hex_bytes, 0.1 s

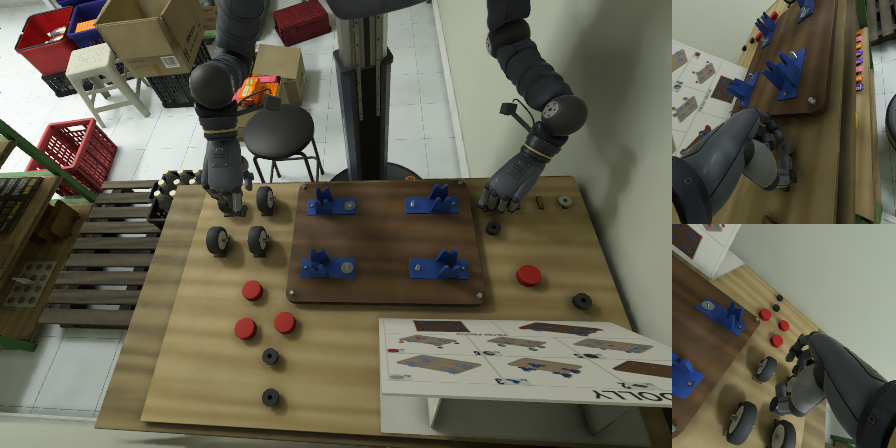R -240 554 391, 0 100 -1, -5 -1 -100, 22, tips 16 21 106, 17 73 108, 6 43 74, -10 40 66, -21 39 60. L 291 683 429, 5 100 -8, 82 0 58, 14, tips 17 -26 107, 18 -66 108, 6 -44 74, -10 -40 66, -21 -39 59. Camera 1548, -9 86 50, 99 11 0

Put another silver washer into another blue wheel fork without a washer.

800800800800800800C4D800800800800800800800800800800800800800800800800800800800800800E597FB7EE8007FE815800800800800800800800800800800
